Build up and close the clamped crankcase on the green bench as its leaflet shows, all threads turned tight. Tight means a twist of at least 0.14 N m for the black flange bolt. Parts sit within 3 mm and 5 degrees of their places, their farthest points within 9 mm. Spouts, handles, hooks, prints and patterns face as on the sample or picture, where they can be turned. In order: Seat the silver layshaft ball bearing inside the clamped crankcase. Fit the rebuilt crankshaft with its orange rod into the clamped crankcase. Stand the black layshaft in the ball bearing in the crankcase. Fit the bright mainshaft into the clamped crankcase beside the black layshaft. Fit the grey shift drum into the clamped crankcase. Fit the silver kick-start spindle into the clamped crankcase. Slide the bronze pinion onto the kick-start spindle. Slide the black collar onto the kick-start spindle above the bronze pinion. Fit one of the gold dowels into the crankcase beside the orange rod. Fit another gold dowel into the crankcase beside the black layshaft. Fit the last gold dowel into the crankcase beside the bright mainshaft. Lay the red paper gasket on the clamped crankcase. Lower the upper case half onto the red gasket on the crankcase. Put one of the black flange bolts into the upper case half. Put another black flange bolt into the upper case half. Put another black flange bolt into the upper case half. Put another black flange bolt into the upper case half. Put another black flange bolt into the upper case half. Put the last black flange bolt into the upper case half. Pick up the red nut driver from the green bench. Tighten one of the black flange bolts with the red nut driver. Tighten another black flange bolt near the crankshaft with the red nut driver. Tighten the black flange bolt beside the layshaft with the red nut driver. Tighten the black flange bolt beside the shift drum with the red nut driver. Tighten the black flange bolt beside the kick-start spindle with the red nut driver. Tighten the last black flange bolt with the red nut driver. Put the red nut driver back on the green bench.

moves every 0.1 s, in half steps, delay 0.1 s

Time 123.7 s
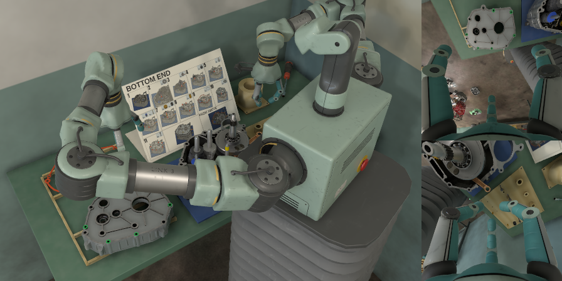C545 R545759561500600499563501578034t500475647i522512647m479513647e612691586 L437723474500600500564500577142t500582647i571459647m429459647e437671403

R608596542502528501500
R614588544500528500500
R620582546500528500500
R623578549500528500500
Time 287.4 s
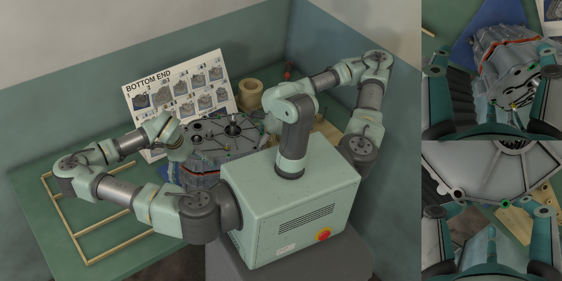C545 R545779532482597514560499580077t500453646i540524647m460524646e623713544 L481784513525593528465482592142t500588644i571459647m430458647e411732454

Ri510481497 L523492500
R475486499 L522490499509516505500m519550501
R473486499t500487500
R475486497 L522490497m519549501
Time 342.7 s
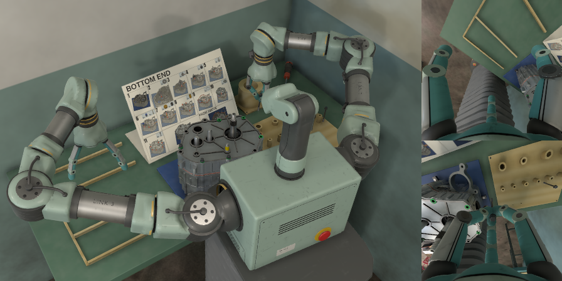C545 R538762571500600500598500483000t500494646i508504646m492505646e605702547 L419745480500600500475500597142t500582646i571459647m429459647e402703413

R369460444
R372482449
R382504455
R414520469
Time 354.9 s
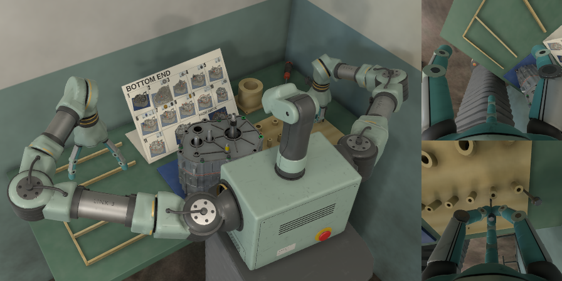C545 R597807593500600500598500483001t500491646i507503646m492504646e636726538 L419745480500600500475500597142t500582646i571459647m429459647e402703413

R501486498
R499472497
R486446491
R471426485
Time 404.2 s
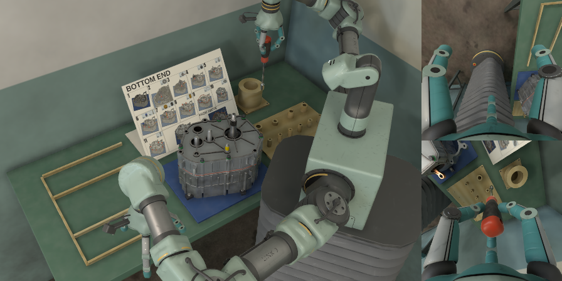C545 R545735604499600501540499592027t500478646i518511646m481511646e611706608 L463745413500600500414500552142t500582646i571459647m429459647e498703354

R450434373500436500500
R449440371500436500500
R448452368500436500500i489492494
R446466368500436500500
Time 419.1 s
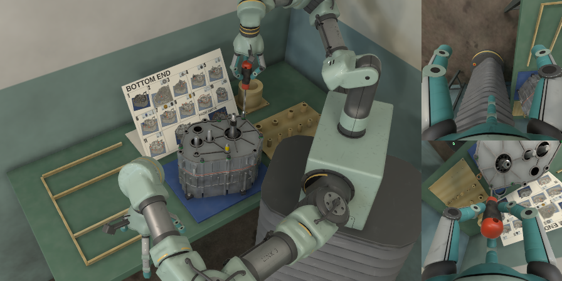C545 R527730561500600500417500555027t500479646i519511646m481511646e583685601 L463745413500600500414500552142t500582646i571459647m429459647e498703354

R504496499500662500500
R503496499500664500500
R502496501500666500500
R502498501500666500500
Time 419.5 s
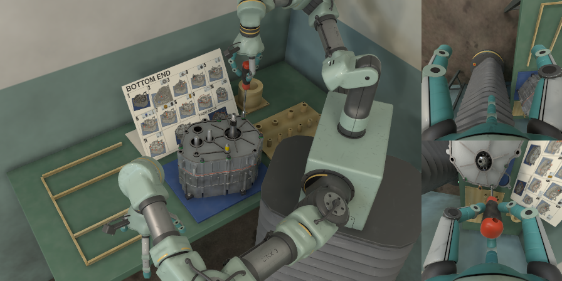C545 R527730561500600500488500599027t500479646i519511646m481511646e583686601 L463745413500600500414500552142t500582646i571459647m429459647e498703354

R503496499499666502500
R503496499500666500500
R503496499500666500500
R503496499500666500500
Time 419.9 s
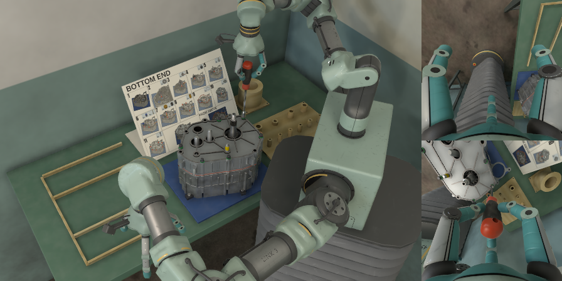C545 R527730561500600500569500572027t500479646i519511646m481511646e582688602 L463745413500600500414500552142t500582646i571459647m429459647e498703354

R503498499500666500500
R503498499500666500500e490510503
R504498499500666500500
R502496501500666500500
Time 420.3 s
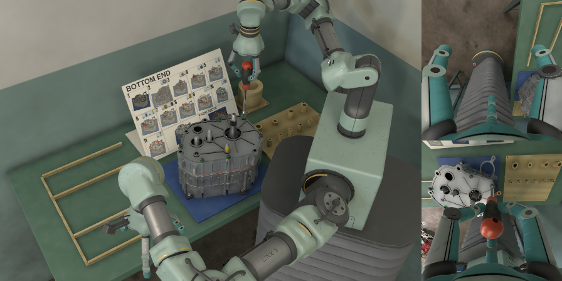C545 R527730561500600500598500481027t500479646i519510646m481511646e580691602 L463745413500600500414500552142t500582646i571459647m429459647e498703354

R502498501500666500500
R503496499500666500500
R503498499500666500500i487494494
R503496499500666500500
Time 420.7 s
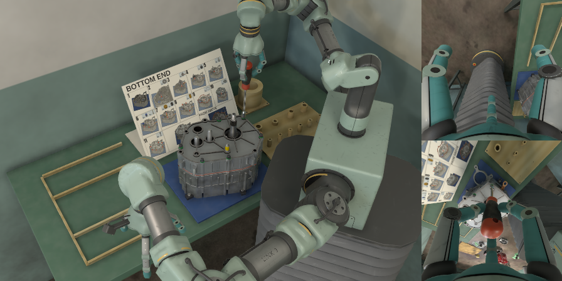C545 R527730561500600500547500412027t500479646i519511646m481511646e579694603 L463745413500600500414500552142t500582646i571459647m429459647e498703354

R503498499500666500500
R503496499500666500500
R503496499500664500500
R502496501500664500500
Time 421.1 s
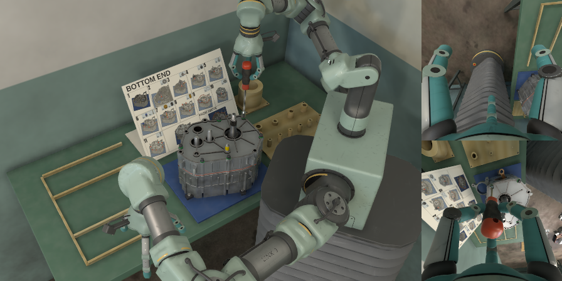C545 R527730561500600500471500404027t500479646i519511646m481511646e577696603 L463745413500600500414500552142t500582646i571459647m429459647e498703354

R502498501499666502500
R503498499499658502500t500507497i490496496m510495496
R503498499499616502500t500502499i497498499m503498499
R503496499500568500500t500499500i501500500m499500500
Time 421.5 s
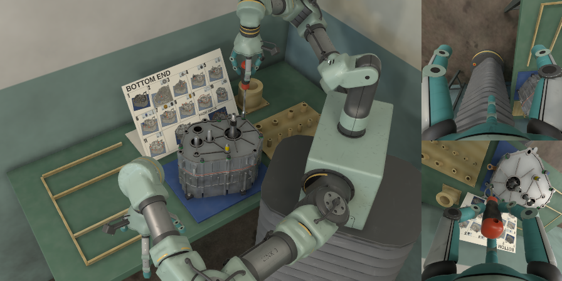C545 R527730561500600500406500467028t500479646i519511646m481511646e574701604 L463745413500600500414500552142t500582646i571459647m429459647e498703354

Rt500498500i502501500m498501500
Rt500497500i502502500m498502500
hold
Rm499501500
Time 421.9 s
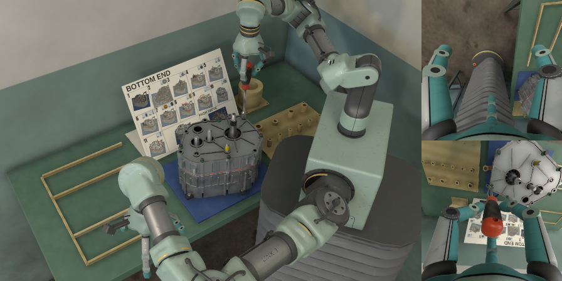C545 R527730561500600500402500479033t500476646i521512646m479512647e574701604 L463745413500600500414500552142t500582646i571459647m429459647e498703354

Rt500499500i501500500m499501500
R504500499500492500500t500499500i501500500m499501500
R503500499500450500500t500499500
R503498499500402500500t500499500i501501500m499500500
R502498501500362500500
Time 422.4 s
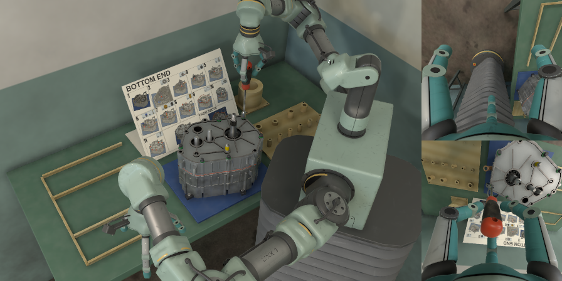C545 R527730561500600500404500473036t500474646i523513646m478513647e574701604 L463745413500600500414500552142t500582646i571459647m429459647e498703354

R504496501500344500500
R504498499500336500500
R503498499500334500500
R503498499500334500500
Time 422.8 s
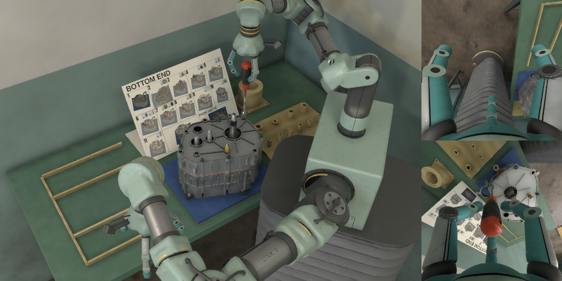C545 R527730561500600500449500414038t500473646i523514646m477513647e576697603 L463745413500600500414500552142t500582646i571459647m429459647e498703354

R503498499500334500500
R502498501500334500500
R502498501500332500500
R502498501500332500500
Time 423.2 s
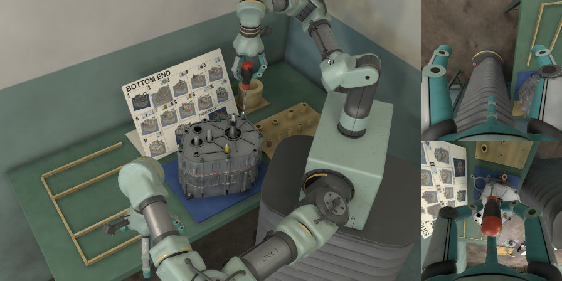C545 R527730561500600500535500406038t500473646i523514646m477513647e578694603 L463745413500600500414500552142t500582646i571459647m429459647e498703354

R504498499500332500500
R504498499500332500500
R503498499500332500500
R503498499500332500500
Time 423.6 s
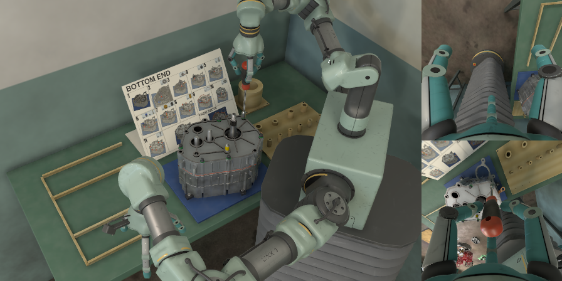C545 R527730561500600500595500470038t500473646i523514646m477513647e580691602 L463745413500600500414500552142t500582646i571459647m429459647e498703354

R502498501500334500500
R503498499500334500500
R502498501499334502500
R503498499499332502500
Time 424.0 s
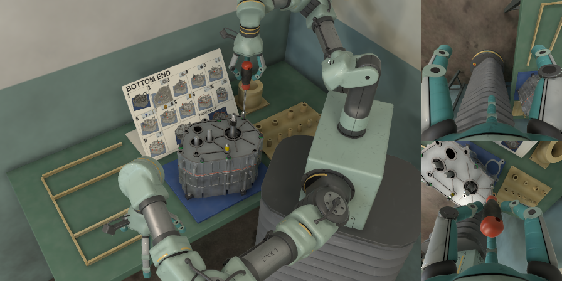C545 R527730561501600500583499555038t500473646i523514646m477513647e581689602 L463745413500600500414500552142t500582646i571459647m429459647e498703354

R504498499500332500500
R504498501500332500500
R502498501500332500500
R502498501500332500500
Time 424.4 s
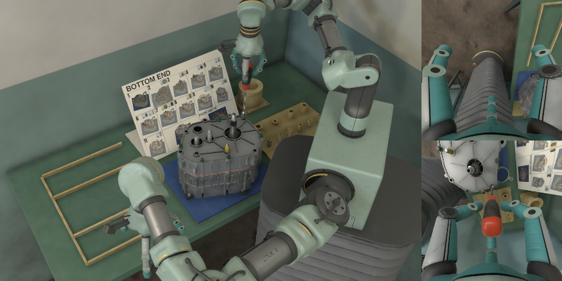C545 R527730561500600500497500600038t500473646i523514646m477513647e583686601 L463745413500600500414500552142t500582646i571459647m429459647e498703354

R503498499500332500500
R503498499500334500500
R503498499500342500500t500503500i497498500m504498500
R503498499500382500500t500504500i496498500
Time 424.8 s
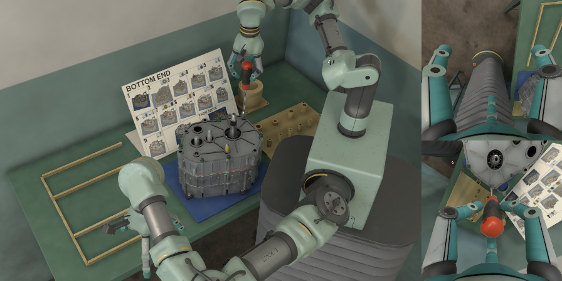C545 R527730561500600500428500569038t500473646i523514646m477513647e583685601 L463745413500600500414500552142t500582646i571459647m429459647e498703354

Ri496498500m504497500
Rt500504500i496498500m504498500
R502498501t500501500i498499499m502499499
Rt500505498i493495497m508496496
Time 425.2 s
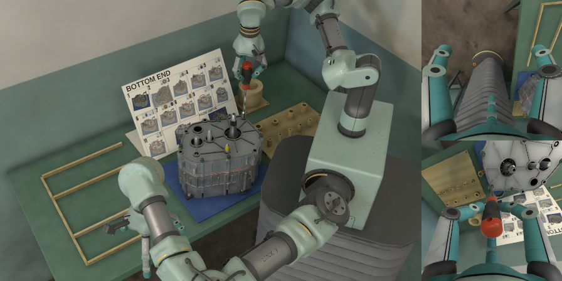C545 R527730561500600500403500525030t500477646i520512647m480511647e584684600 L463745413500600500414500552142t500582646i571459647m429459647e498703354

Rt500509496i489492494m513493494
Rt500510495i487492493m514492493
Rm513493494
Rt500509496i487493494m512493494
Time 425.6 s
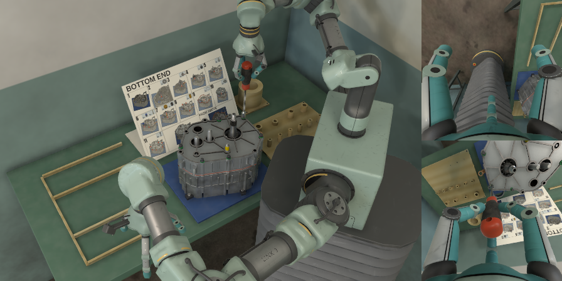C545 R527730561500600500403500524027t500478646i519511646m482511646e584684600 L463745413500600500414500552142t500582646i571459647m429459647e498703354

Ri488493494
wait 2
R503496499500548500500e499496497
R503496499500598500500
R503496499500640500500
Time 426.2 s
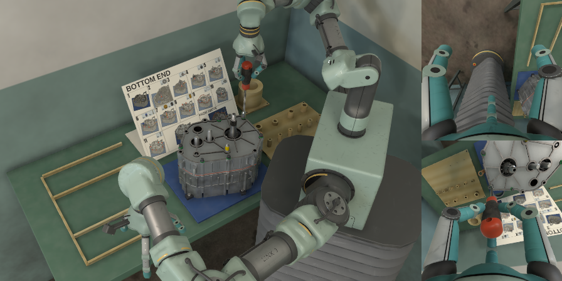C545 R527730561500600500406500534027t500478646i519511646m482511646e584684600 L463745413500600500414500552142t500582646i571459647m429459647e498703354

R503496499500658500500
R502496501499664502500
R504496501499668502500
R504496499500668500500
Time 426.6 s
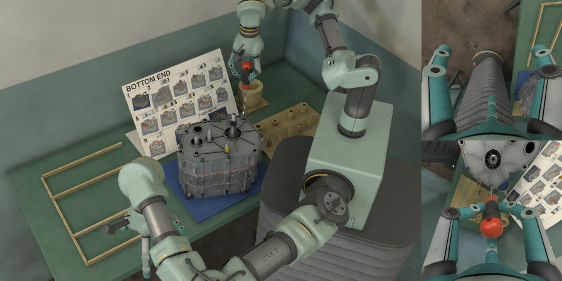C545 R527730561500600500461500592028t500478646i519511646m482511646e583686601 L463745413500600500414500552142t500582646i571459647m429459647e498703354

R504496499500668500500
R503496499500668500500
R503498499500668500500
R503498499500668500500
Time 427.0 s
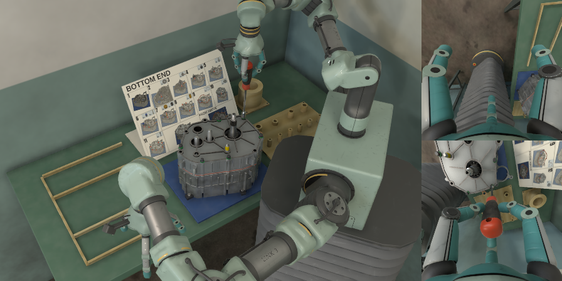C545 R527730561500600500538500592028t500478646i519511646m482511646e582688601 L463745413500600500414500552142t500582646i571459647m429459647e498703354

R503496499500666500500
R503496499500666500500e489508500
R502496501500666500500
R503498499500668500500
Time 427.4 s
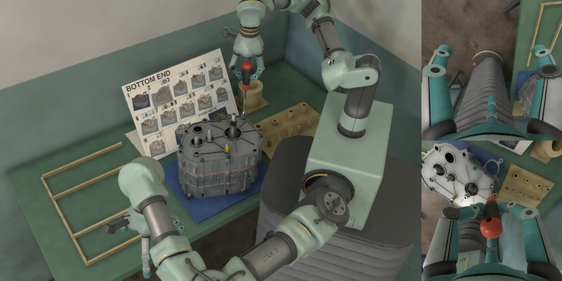C545 R527730561500600500596500528028t500478646i519511646m482511646e581690602 L463745413500600500414500552142t500582646i571459647m429459647e498703354

R503496499500668500500m511492494
R503496499502668501500
R503496499500668500500
R503496499500668500500
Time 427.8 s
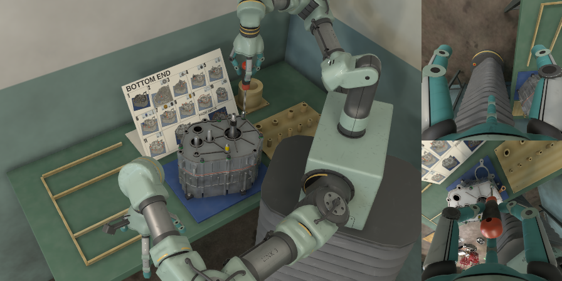C545 R527730561500600500582500443028t500478646i519511646m482510646e580692603 L463745413500600500414500552142t500582646i571459647m429459647e498703354

R503498499500668500500
R502498501500666500500
R502498501500666500500
R502496501500666500500
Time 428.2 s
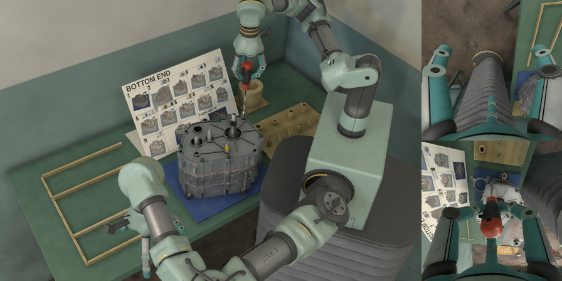C545 R527730561500600500495500400027t500478646i519511646m482510646e577696603 L463745413500600500414500552142t500582646i571459647m429459647e498703354

R503496499500668500500
R503496499500668500500
R503498499500660500500t500507497i491494496m509494496
R503498499500618500500t500502499i497498499m503498499
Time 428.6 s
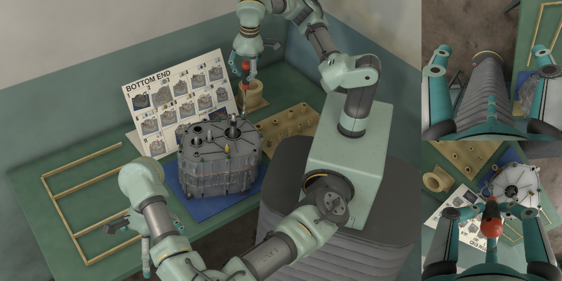C545 R527730561500600500426500433027t500478646i519511646m482510646e575699603 L463745413500600500414500552142t500582646i571459647m429459647e498703354

Rt500499500i501500500m499500500
Rt500498500i502501500m498501500
Rt500498500i502502500m498501500
hold
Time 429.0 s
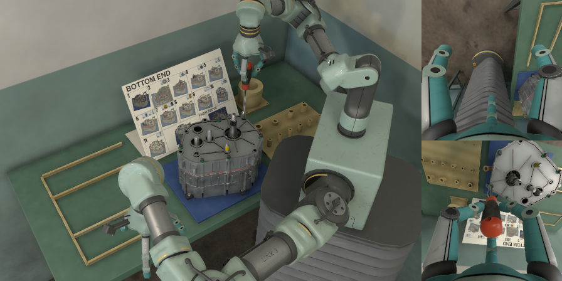C545 R527730561500600500403500477031t500476646i521511646m480511646e574701604 L463745413500600500414500552142t500582646i571459647m429459647e498703354

R504498499500494500500m498501500
R504498499500452500500i501501500m498502500
R504498499500402500500t500499500m498502500
R502498501500362500500m498501500
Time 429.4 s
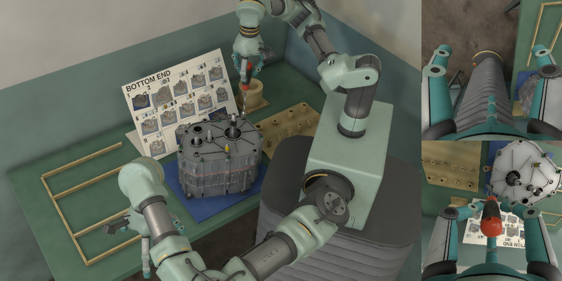C545 R527730561501600500404500473035t500474646i522513646m478512646e574701604 L463745413500600500414500552142t500582646i571459647m429459647e498703354

R502498501500344500500i501500500
R502498501500336500500
R503498499500334500500
R503498499500332500500
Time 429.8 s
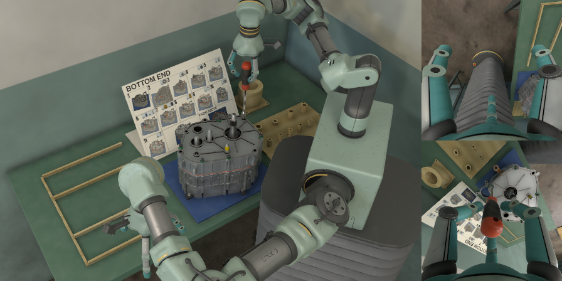C545 R527730561501600500450500414037t500474646i523513646m477513646e576697603 L463745413500600500414500552142t500582646i571459647m429459647e498703354

R503498499500332500500
R503498499500334500500
R502498501500334500500
R502498501500334500500
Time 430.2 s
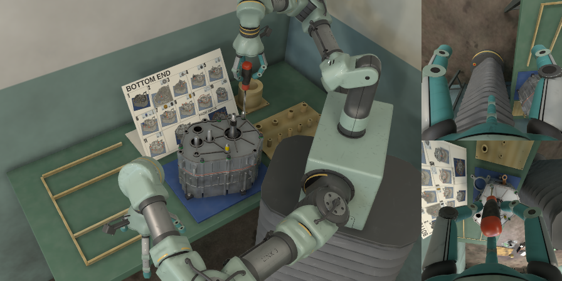C545 R527730561500600500546500411037t500474646i523513646m477513646e579693603 L463745413500600500414500552142t500582646i571459647m429459647e498703354

R504498501500332500500
R504498499500332500500
R504498499500332500500
R503498499500332500500
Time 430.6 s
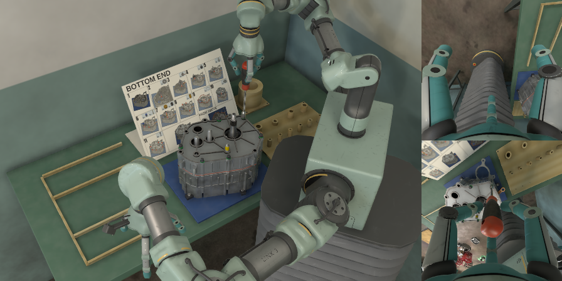C545 R527730561500600500595500470037t500474646i523513646m477513646e580691602 L463745413500600500414500552142t500582646i571459647m429459647e498703354

R502498501500334500500
R503498499500334500500
R502498501500334500500
R503498499500332500500
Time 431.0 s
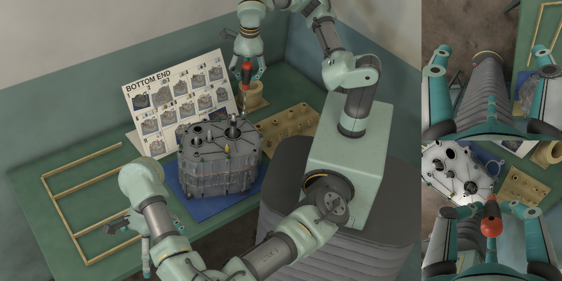C545 R527730561500600500576500564037t500474646i523513646m477513646e582688602 L463745413500600500414500552142t500582646i571459647m429459647e498703354

R503498499500332500500
R502498501500332500500
R502498501500332500500
R502498501500332500500
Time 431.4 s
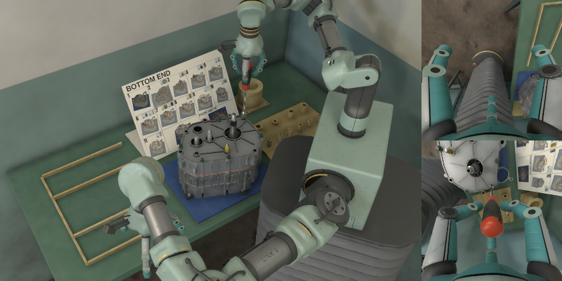C545 R527730561500600500508500600037t500474646i523513646m477513646e582687601 L463745413500600500414500552142t500582646i571459647m429459647e498703354

R503496499500332500500
R503498499500332500500
R503498499500342500500t500503500i497498500m503498500
R504498499500382500500i496498500m504498500
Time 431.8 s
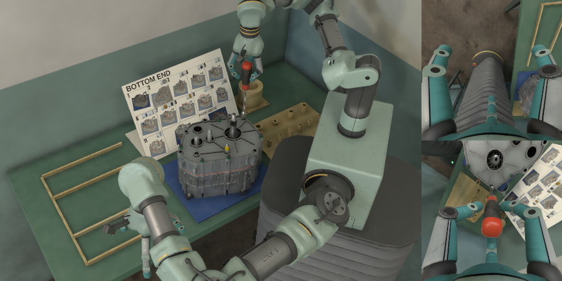C545 R527730561500600500427500568037t500474646i523513646m477513646e583685601 L463745413500600500414500552142t500582646i571459647m429459647e498703354

Rt500503500m504498500e501490496
Rt500503501i496498500m504498500
R502498501t500503501i500501500m500501500
Rt500501500i498499499m502499499
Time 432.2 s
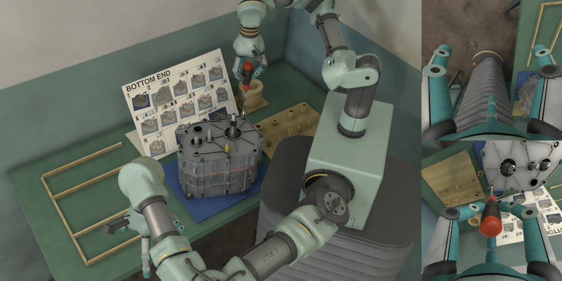C545 R527730561500600500403500524031t500477646i520512647m480511647e584684600 L463745413500600500414500552142t500582646i571459647m429459647e498703354

Rt500504498i493495497m508496497
Rt500508496i487492494m514492494
Rt500509495i486492493m514492493
hold
